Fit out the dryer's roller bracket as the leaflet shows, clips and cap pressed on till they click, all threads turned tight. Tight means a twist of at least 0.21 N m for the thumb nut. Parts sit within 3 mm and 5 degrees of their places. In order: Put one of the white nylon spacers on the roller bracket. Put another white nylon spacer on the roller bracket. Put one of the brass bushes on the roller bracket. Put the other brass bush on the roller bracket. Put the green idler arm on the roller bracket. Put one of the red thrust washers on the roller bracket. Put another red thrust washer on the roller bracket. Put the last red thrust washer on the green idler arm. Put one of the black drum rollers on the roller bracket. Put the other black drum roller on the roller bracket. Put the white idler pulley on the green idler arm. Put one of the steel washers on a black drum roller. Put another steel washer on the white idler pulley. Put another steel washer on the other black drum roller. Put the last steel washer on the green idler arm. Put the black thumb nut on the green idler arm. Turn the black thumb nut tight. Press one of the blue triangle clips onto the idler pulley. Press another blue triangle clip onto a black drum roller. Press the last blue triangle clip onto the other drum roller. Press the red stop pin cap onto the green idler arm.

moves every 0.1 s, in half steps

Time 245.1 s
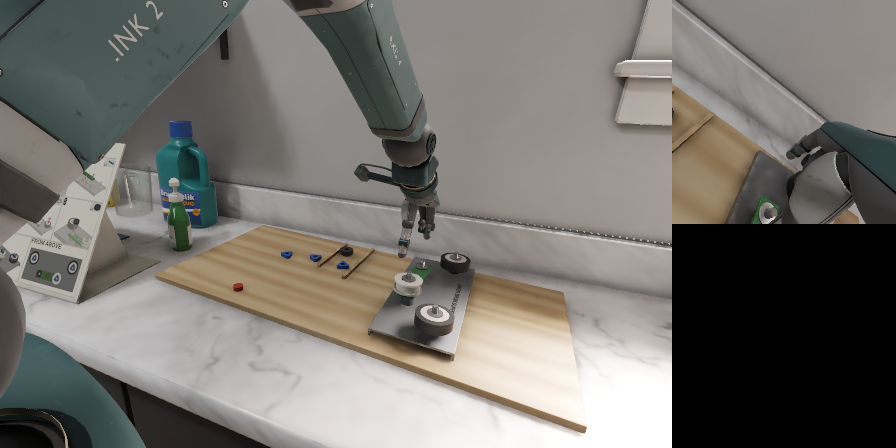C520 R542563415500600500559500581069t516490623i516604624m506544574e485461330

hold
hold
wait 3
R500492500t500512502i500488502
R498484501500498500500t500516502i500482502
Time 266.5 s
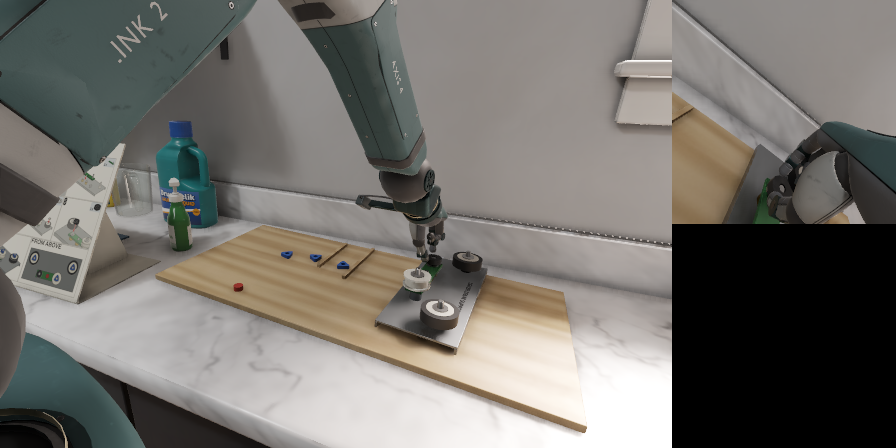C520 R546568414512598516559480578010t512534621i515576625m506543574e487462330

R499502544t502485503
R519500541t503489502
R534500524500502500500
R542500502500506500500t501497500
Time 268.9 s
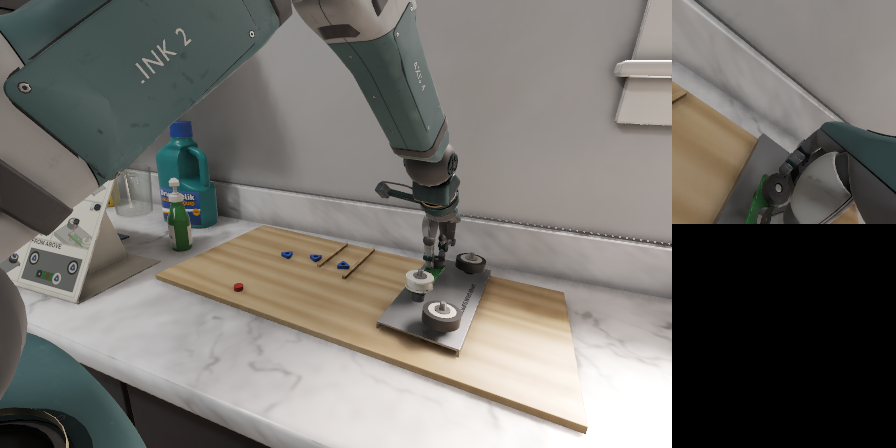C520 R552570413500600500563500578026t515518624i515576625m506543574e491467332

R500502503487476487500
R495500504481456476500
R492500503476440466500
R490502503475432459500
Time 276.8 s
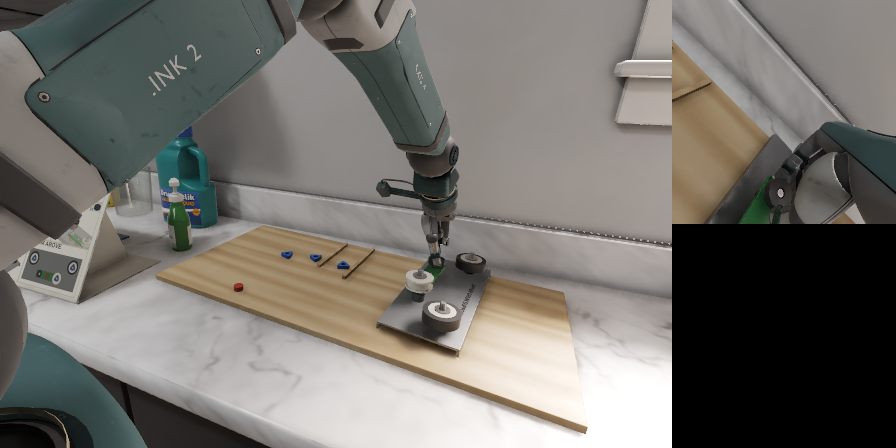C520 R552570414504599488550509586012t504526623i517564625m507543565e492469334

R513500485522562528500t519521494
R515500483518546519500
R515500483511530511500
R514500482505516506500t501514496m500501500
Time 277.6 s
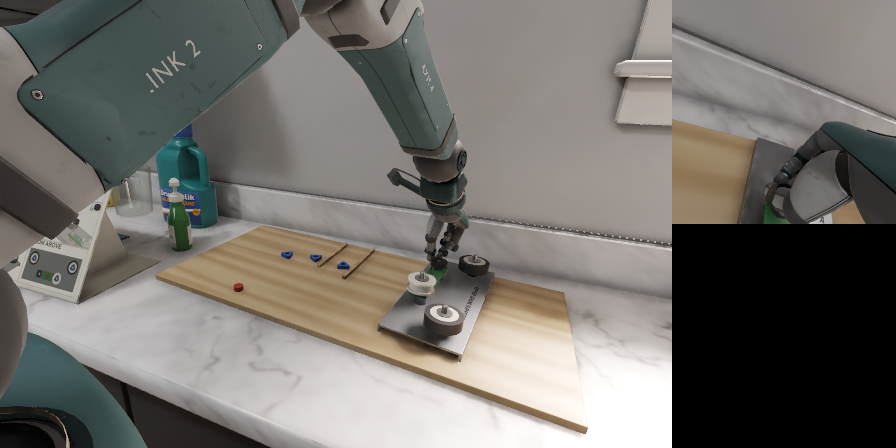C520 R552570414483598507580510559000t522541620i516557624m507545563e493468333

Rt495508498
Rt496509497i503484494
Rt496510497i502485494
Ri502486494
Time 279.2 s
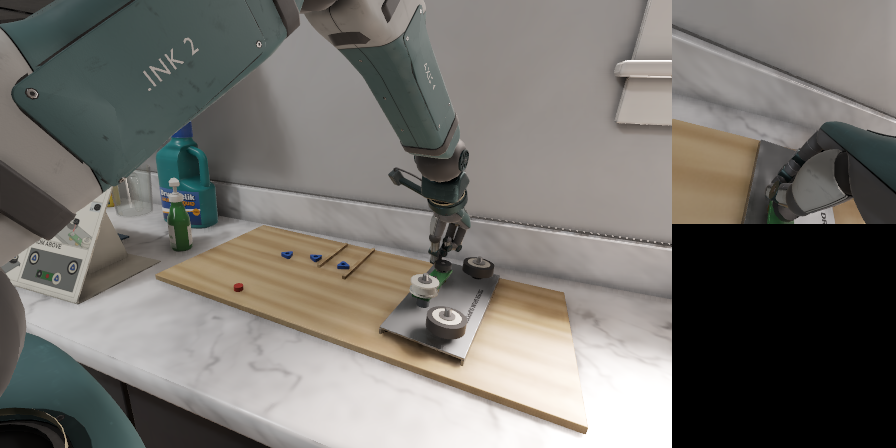C520 R553570413483598507580510559000t519543624i518552625m506543572e493468332

R493500511500498500500t498501498i500498498m500500501
R490492516500496500500t497482501i498514501m500500502
R488478517500496500500t497475501i498524501m500500503
R488472514500496497500i498521501
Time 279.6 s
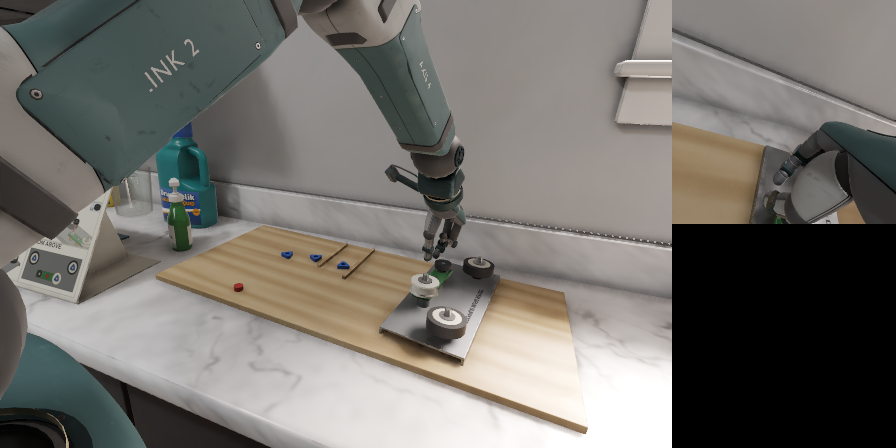C520 R551568416482598506579510560010t516529624i517565625m506543573e492468333

R492474509500494497500t499489500i498511500
R493480508498490494500
R495484509498484491500i499500500
R492486509499482488500
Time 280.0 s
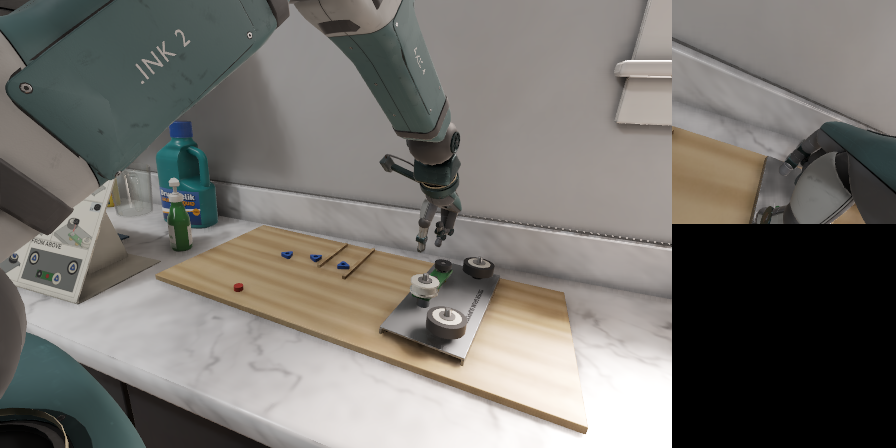C520 R550563417486599505575507566026t515518624i515576625m506543574e490466332

R492486509497480487500
R493488508497478487500
R493488508497480487500t500501500
R492488506497484490500
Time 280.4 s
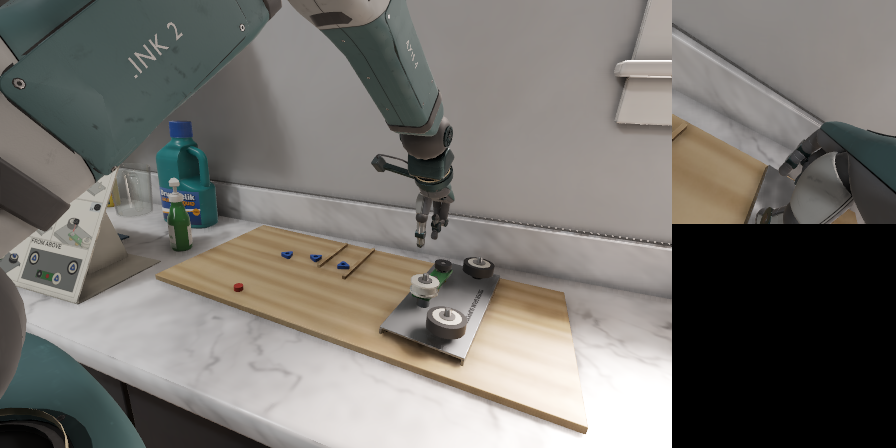C520 R548561419496600501564502577026t515518624i515575625m506543574e488465332

R494490505498488491500
R497496502499492496500
hold
R500500500500500500500
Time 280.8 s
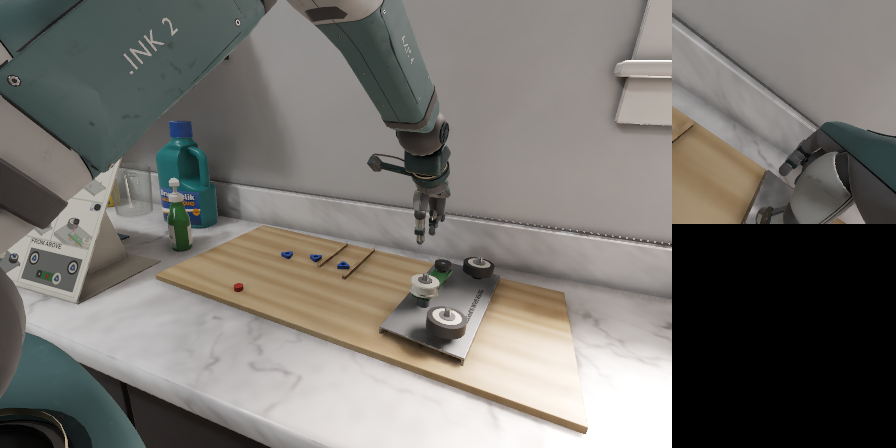C520 R548559420500600500560500580026t515518624i515575625m506543574e487464332

hold
hold
R498488501
R496476501
R482476504500496500500
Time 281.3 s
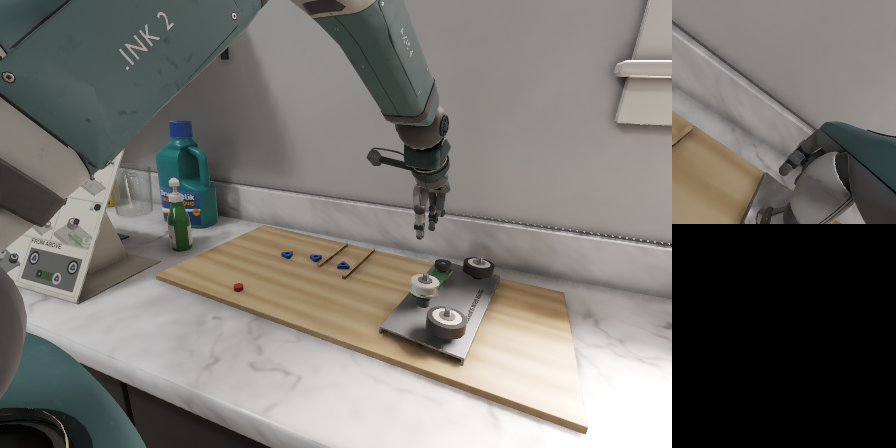C520 R547556420500600500559500580026t515518624i515575625m506543574e487463331

R471484508500494500500
R472498509
R482510506500498500500
R490510503500498500500
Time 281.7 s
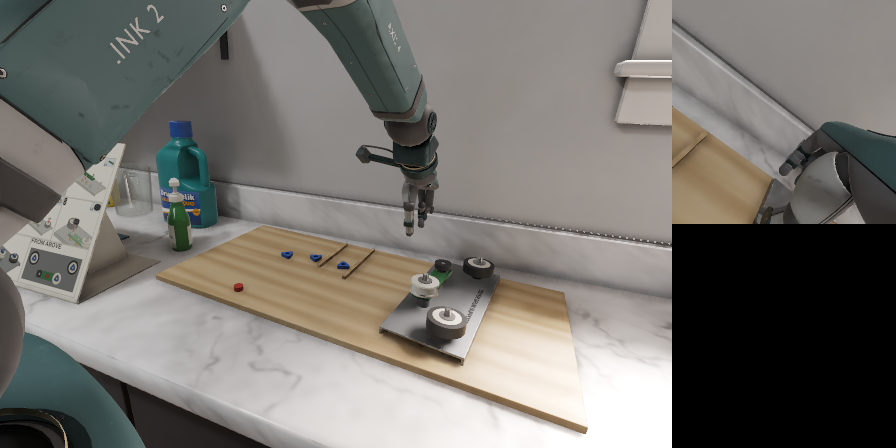C520 R542556421500600500557500582026t515518624i515575625m506543574e484462331

R496504501
hold
hold
Rt500499500i500501500
Rt500493501i500509501
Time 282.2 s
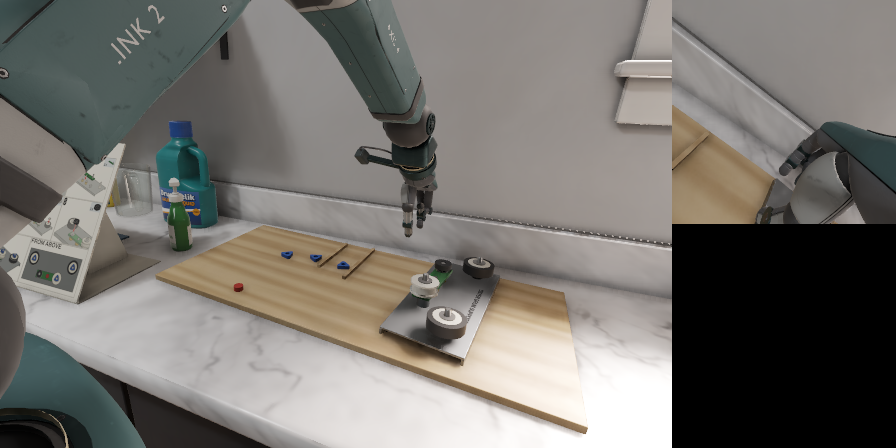C520 R542557421500600500557500582027t515518624i515576625m506543574e484462331

Rt500482502i500520501
Rt500475500i500525499
Rt500478497i500520497
Rt500487497
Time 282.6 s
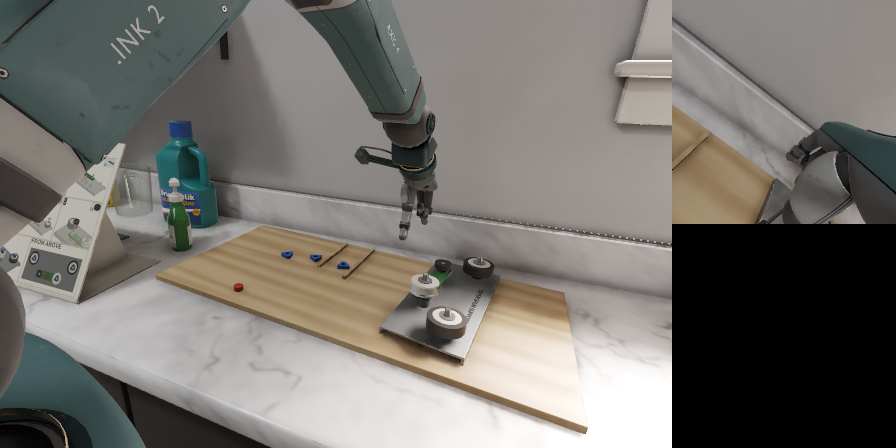C520 R542557421500600500557500582067t515491624i515604624m506543574e484462331

hold
hold
hold
R500488500t500511501i500489502
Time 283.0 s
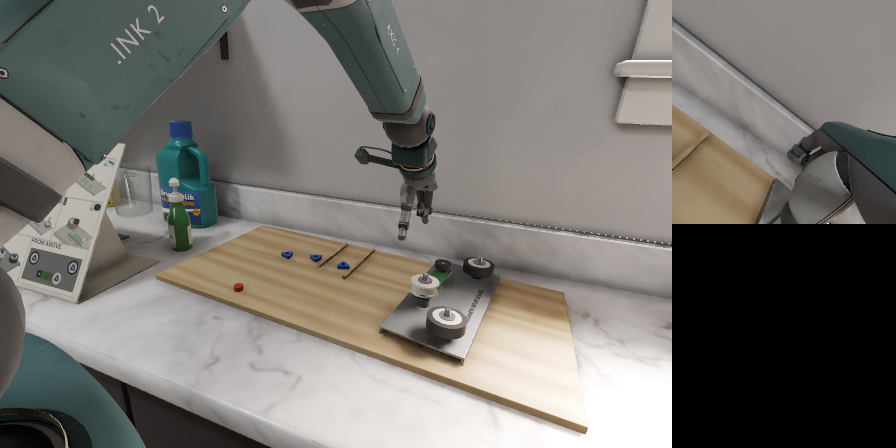C520 R542557421500600500557500582071t515488623i515606624m506543574e484462331

R496476501i500489502
R485468504501500502500t500512500i500488500
R473466508505502503500t500510496i500496499
R460478511507504505500t500512489i500497497
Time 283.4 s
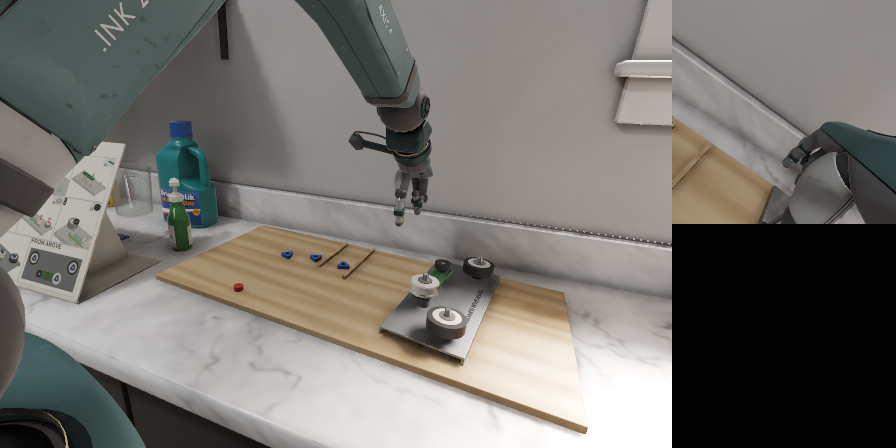C520 R538550423499600503558499582046t515506622i515590626m506543574e482459330

R449492512508504507500t500512484i500493488
R435500518509504508500t501510486i501489482
R425500521510506510500t500507492i501491485
R419500523511506511500t500503497i501492493
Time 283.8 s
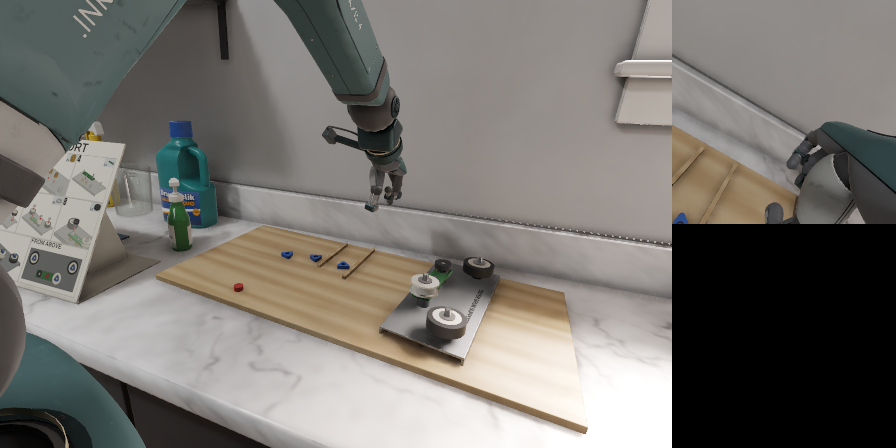C520 R523549427492599510561497579026t516518607i516577608m506543574e476456329

R416500523510506513500t500504499i500497498
R416500523510506513500t500501500
R419502523510504513500t501504500i501497499m500500499
R417502524511504514500t500501500i500498500m500501500
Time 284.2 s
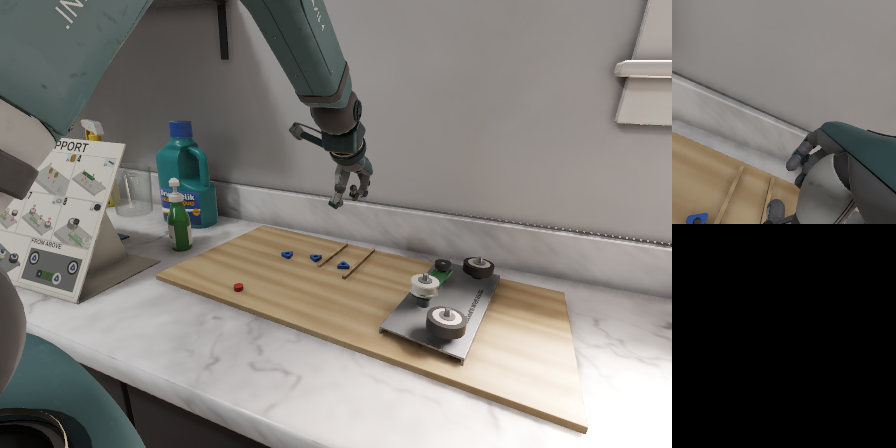C520 R505550432483597518564497577022t516521606i517573607m506543574e470454329

R416500523511504514500t501503499i501495499m500500499
R416502523511504514500t500499500i500500501m500500501
R416510523510504515500t500503499i500496499m500500499
R422528523508502514500t500499501i500502501m500500501
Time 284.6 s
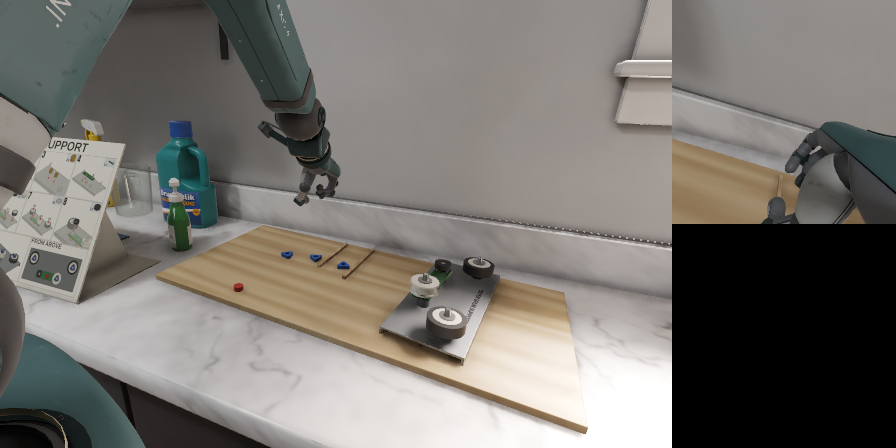C520 R490550436475593525566498575019t516522606i517571607m506543574e465453330

R426548520508502514500
R440574517507502512500
R454592513505502509500t500499500
R473592508
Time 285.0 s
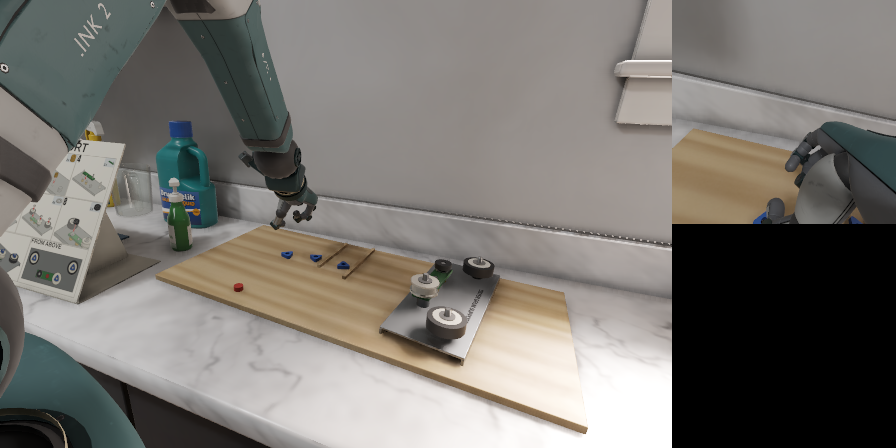C520 R476568440467590530568500574021t517522607i517573608m506543575e462459338

R487580503501500502500
R494556499
R499534498
R500516500
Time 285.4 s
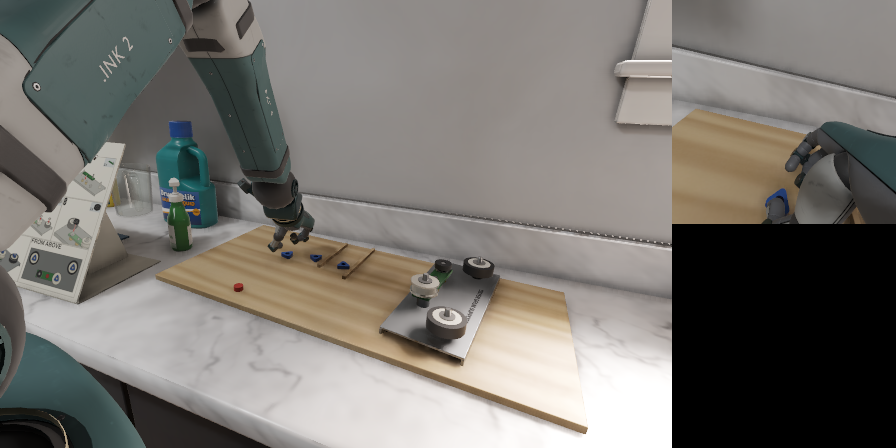C520 R475579440467589530567500574021t517522606i517573608m506543575e463466345

hold
hold
hold
R502512499
R503524498
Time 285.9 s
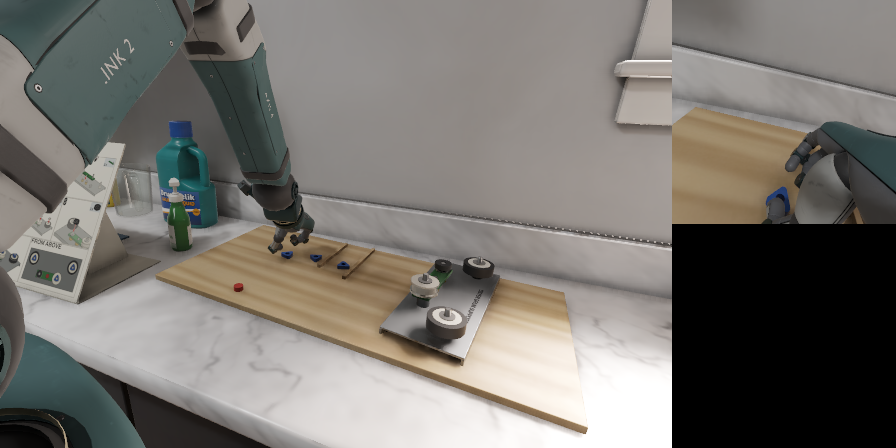C520 R475580440467589530567500574021t517522606i517573608m506543575e463467345

R503524500
R502520499
hold
hold
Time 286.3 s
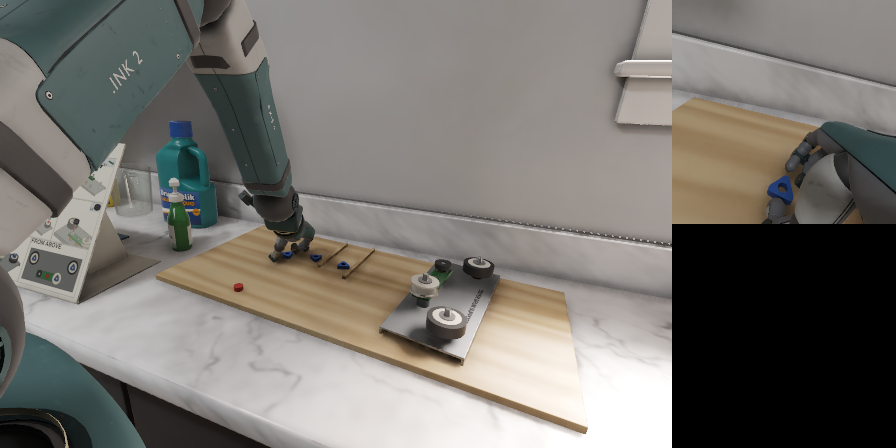C520 R475584440467590530567500574021t517522606i517573608m506543575e464469347

hold
R500500500t500505500i500495500
hold
Ri500495500
Rt501502500i501495500
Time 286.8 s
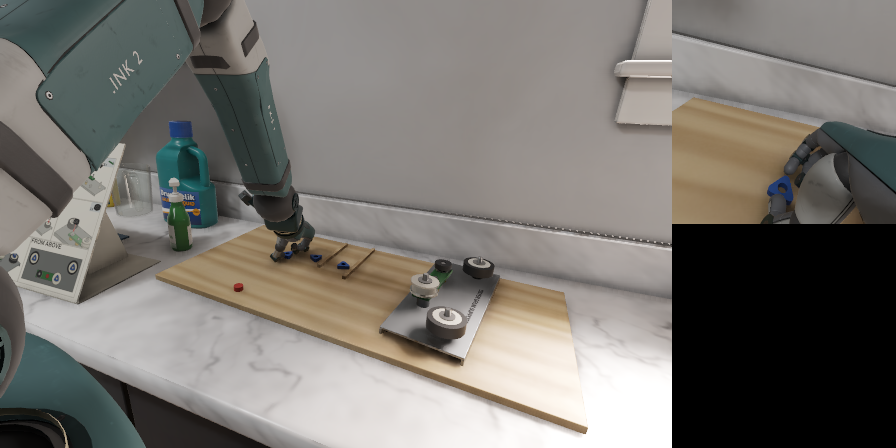C520 R475584440467589530568500574015t517525606i517568608m506543575e464469347

Ri501495500
Rt501502500i501495500
Rt500503500i500495500
Rt500501500i500499500
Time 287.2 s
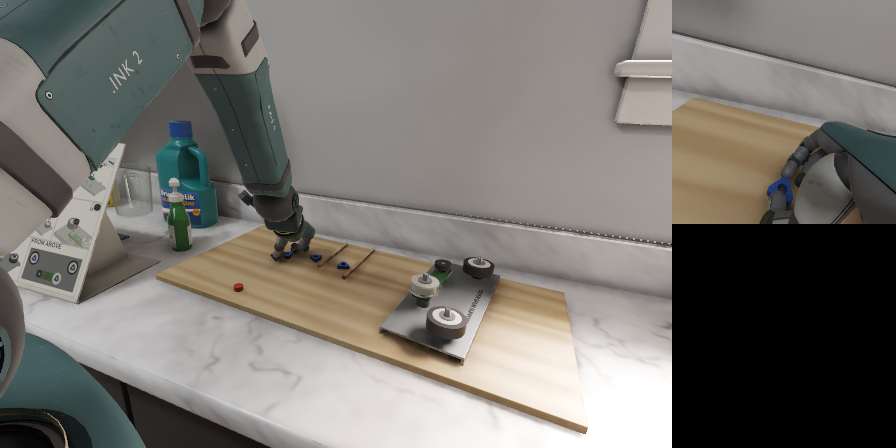C520 R475584440467589530568500574010t518528607i518563609m506543575e464469347

Rt500501499i500498498m500500499
Rt500503498i501496497m500500497
hold
Rt500504498i501495498m500500497
Rm500500497
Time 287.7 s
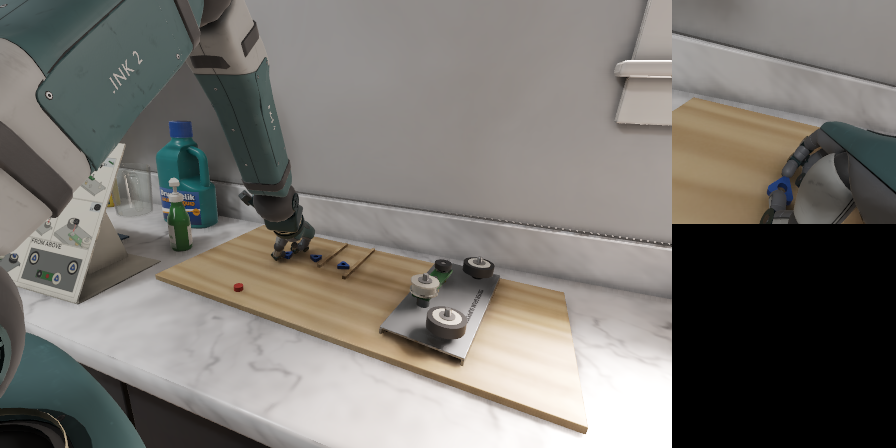C520 R475584440467590530568500574009t518529606i518563608m506543572e464469347

Rm500500497
Rm500500497
R500496500t499501499i500496499m500500497
R500486500t499500499
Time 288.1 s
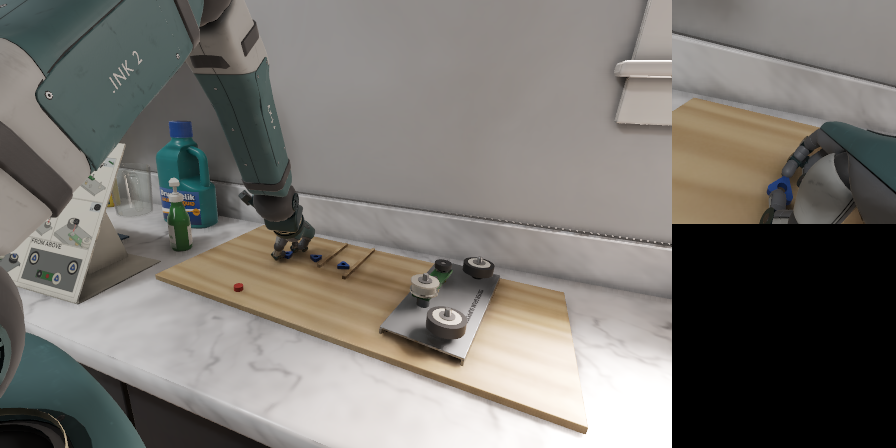C520 R475584440467590530568500574009t518529607i518563608m506544568e464469347

R502470499
R502450499
R508434494500502500500
R519418485500504500500m500500501
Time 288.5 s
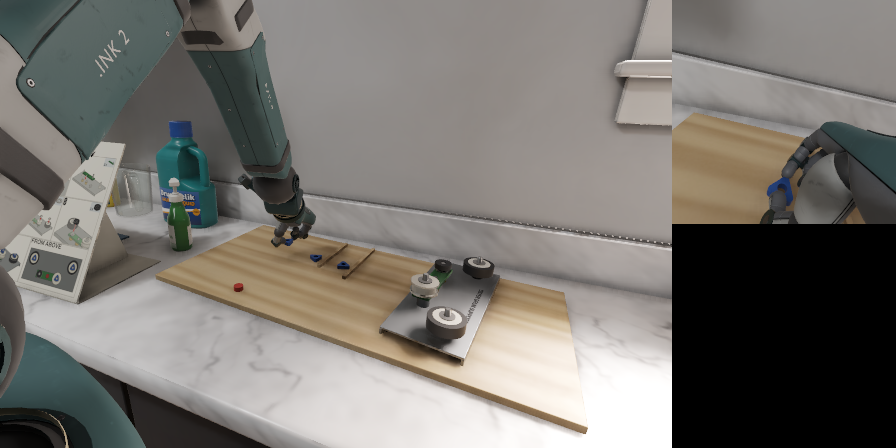C520 R476574440467589531568500573010t518528606i518563608m506543567e463463342

R533416474500508500500
R549428462500512500500
R563448451500514500500
R572468443498516501500
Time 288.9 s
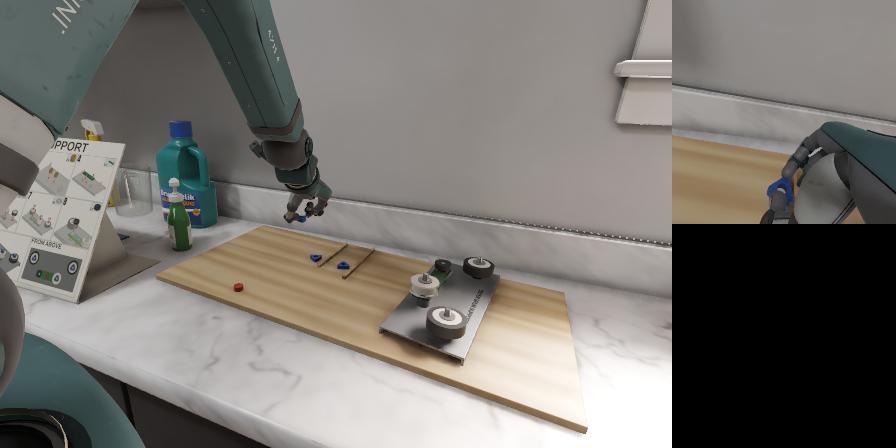C520 R484559434469589533573500569010t518528606i518563608m506543567e464453330

R579484438498518501500t500502499i501496498
R582496436500518500500m500501499
R583500435499518498500t500503499i501495498m500501498
R585500433499520498500t499503498
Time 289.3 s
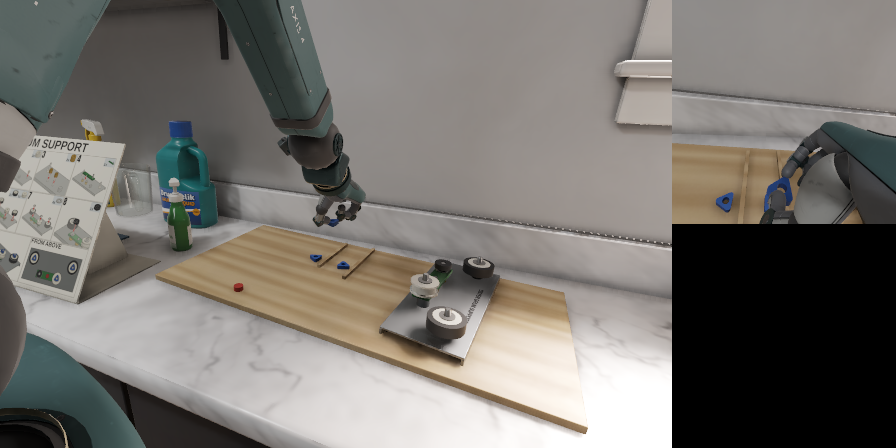C520 R501556420474589537581500558010t518528607i518563608m506544567e468449322

R586500435500520500500m500500498
R585500433500522500500t499503498i501494497m500500498
R587500432500522500500m500501498
R587500432499520498500
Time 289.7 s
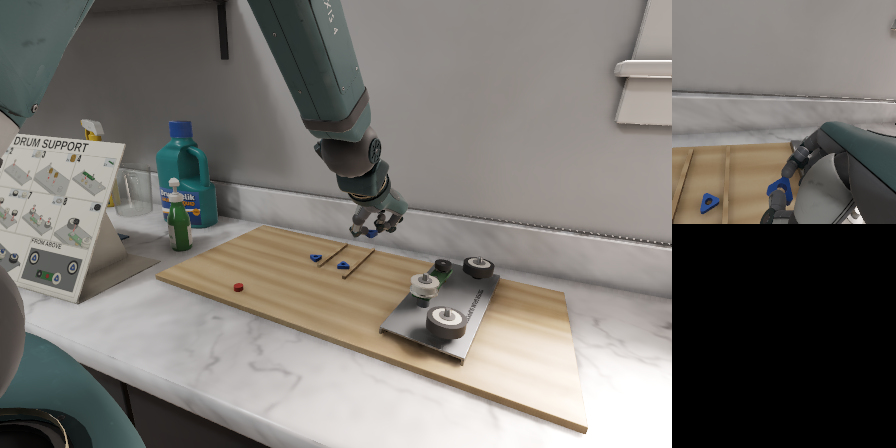C520 R521556405480589541590500543010t518529607i518563609m506545564e473448316

R580502437499520498500
R571500444500518500500
R560504453500514500500
R550512460499512498500
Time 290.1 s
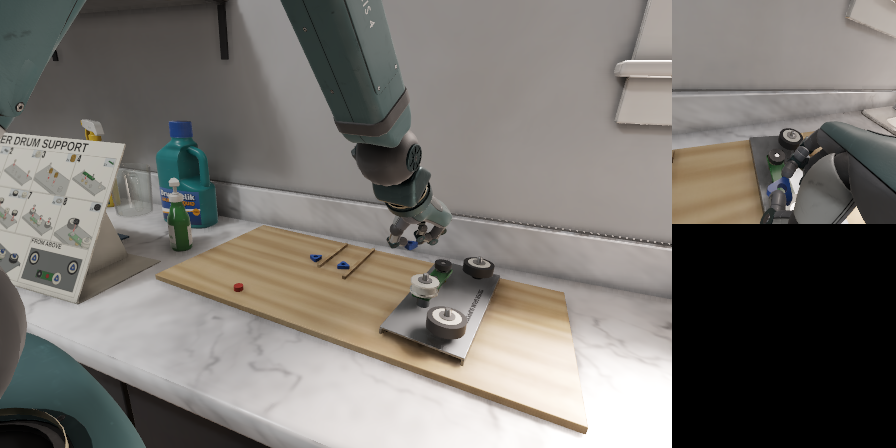C520 R536556393486589543595500531010t518529607i518563609m506545563e477447313

R538524470500508500500
R525534480500506500500
R514534489
R506528495
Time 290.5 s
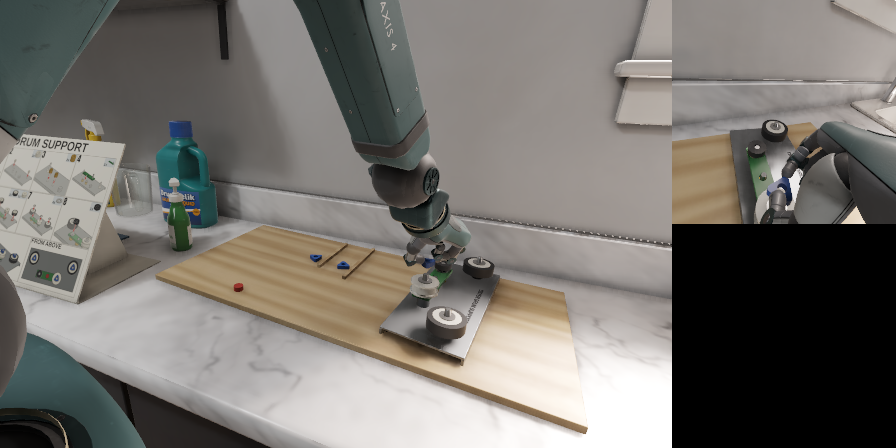C520 R541563389488589544596500526010t518529607i518563609m506545563e481450314

R502516499500500500500
hold
R500502500
hold
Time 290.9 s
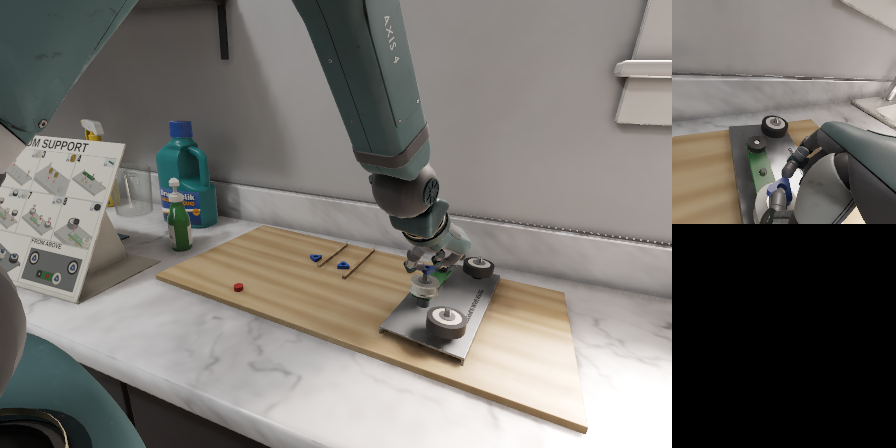C520 R542565389488589544596500526010t518529607i518563609m506545563e483451315

hold
R499502498
R499506498
R500508500
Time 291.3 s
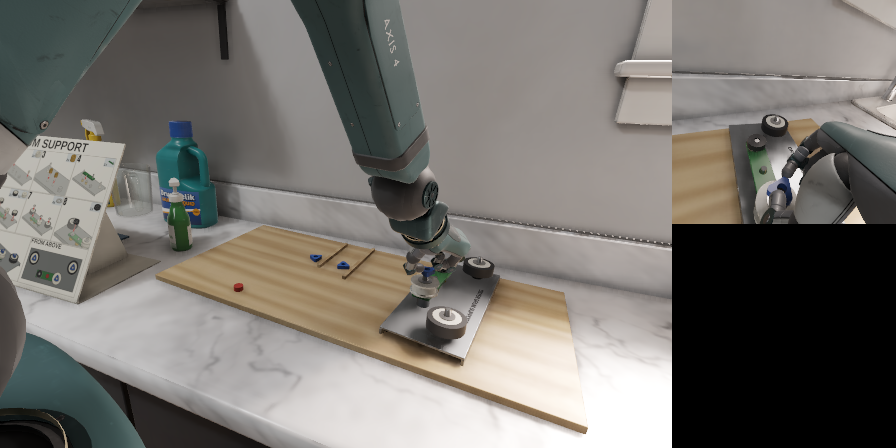C520 R541566389488589544596500526010t518529607i518563609m506545563e483451316

R500508500
hold
R500504500
hold
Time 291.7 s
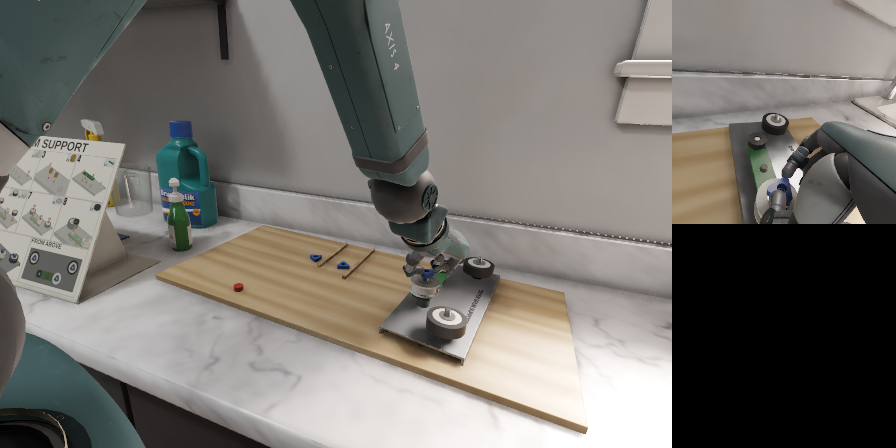C520 R541567388488589544596500526010t518529607i518563608m506545563e483452316

Rt499502498i501495497
Rt499503498i501494497
R500506500
R500510500
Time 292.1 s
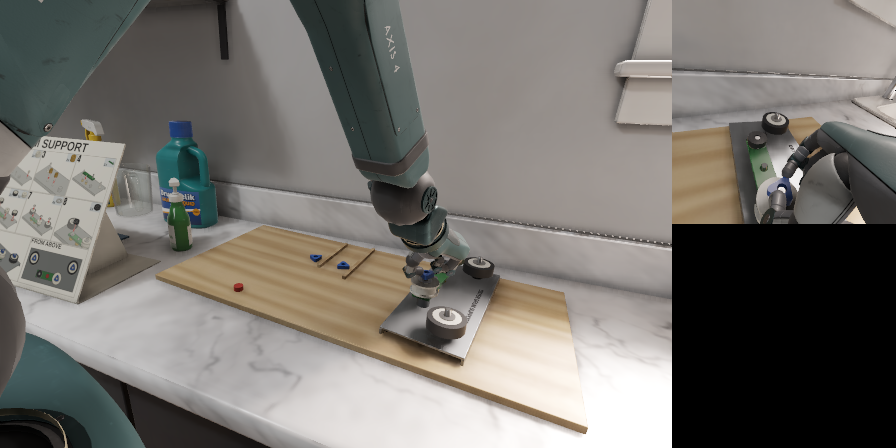C520 R541568388488589544596500526010t518529607i518563608m506545563e484452316

R501510502
hold
hold
Rt499508496i502490495m500499501
Rt500514493i503484491
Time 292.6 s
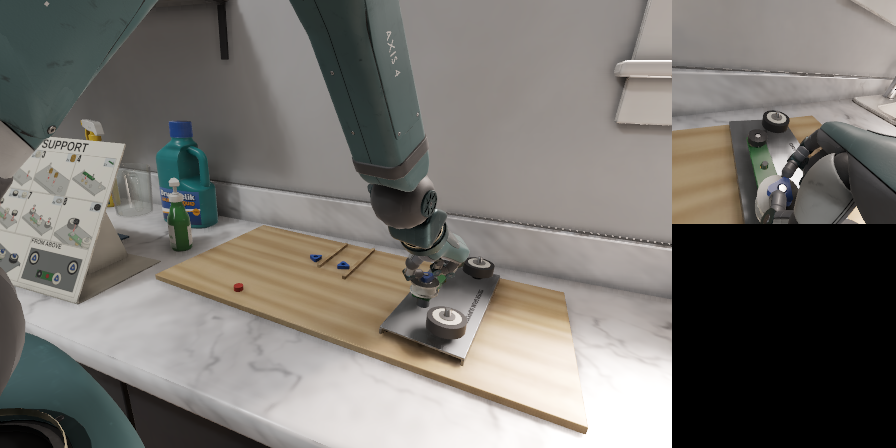C520 R541568389488589544596500526010t518529607i518563608m506545564e484452317

R500506500t501520489i504479487
R500512500m500500499
R501518502
R501524502
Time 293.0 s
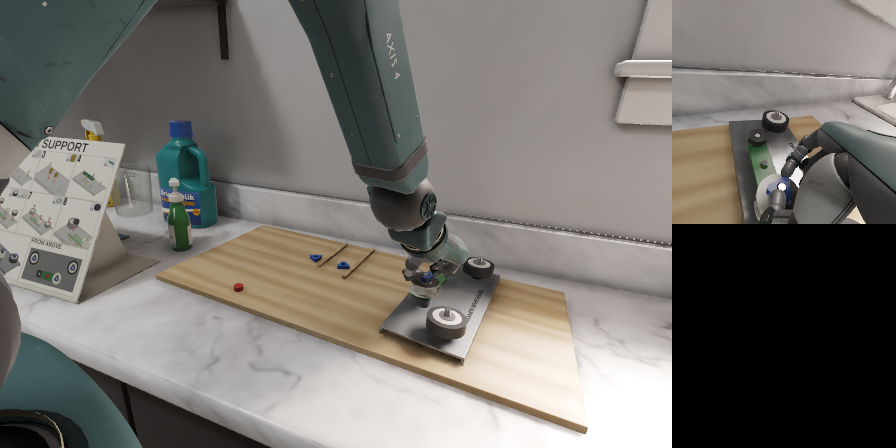C520 R541569388489589544596499526009t519529606i519563608m506545563e485453317

R501528502t501520489
R502530503
R502530503
R502530503
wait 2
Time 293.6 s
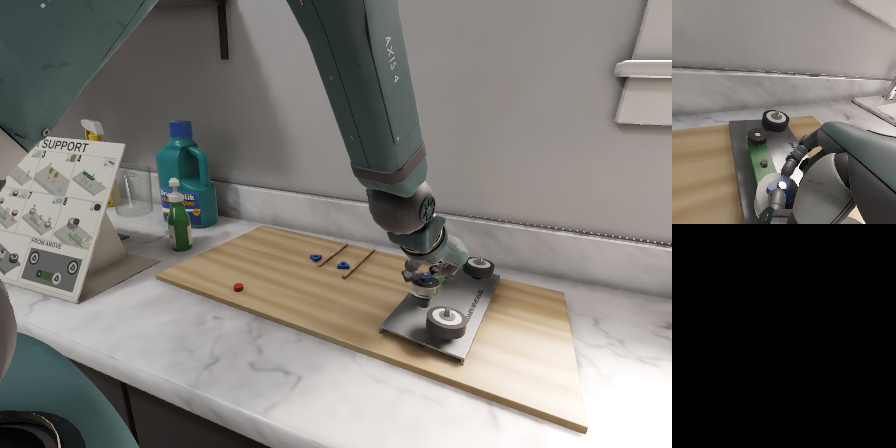C520 R541569388489589545596498526010t520529606i519563607m506545563e485453318

R502522503
R502514503
R502508503
R502502503
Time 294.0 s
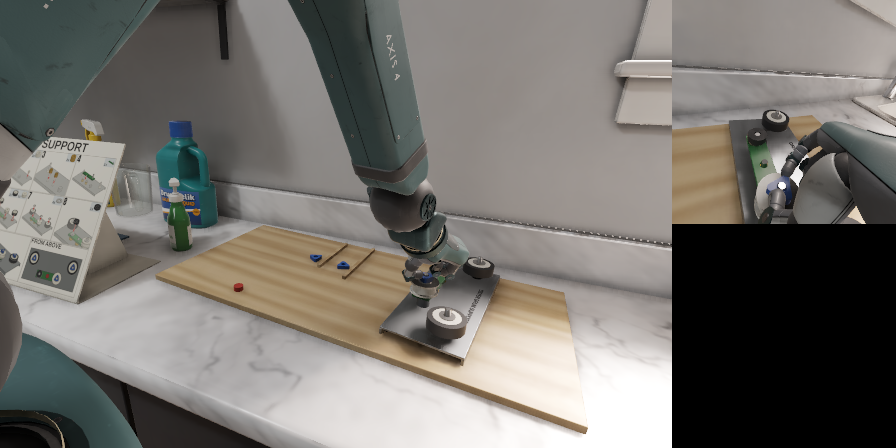C520 R541569388489589544596499526009t519529606i519563608m506545563e484453317

R502502503
hold
hold
Rt500517491i502482490m500501499
R502502503t500513494i502486493
